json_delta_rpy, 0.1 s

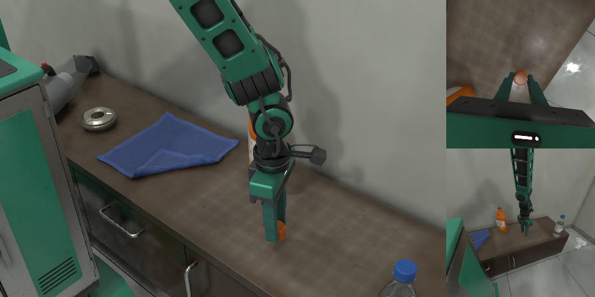R 649 451 53, 2 3 -100, 33 -95 -2, 38. Camera 1115 -143 797, -58 57 -58, 73 68 -6

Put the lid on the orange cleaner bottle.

{"arm": {"position": {"x": -4.0, "y": 3.8, "z": 20.9}, "rotation": {"roll": 3.8, "pitch": -3.5, "yaw": 0.8}, "grip": 0.22}}
